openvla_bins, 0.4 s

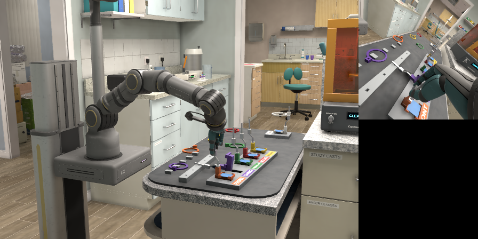R 117 106 1344, -13 95 27, 49 -18 85, 3, tips 12 27 105, 13 49 105, 6 37 56. Base. Camera 481, -1 -98 -19

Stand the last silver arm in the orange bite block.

128 128 128 128 128 128 14 128 123 129 127 133 129 128 128 128 128 128 128
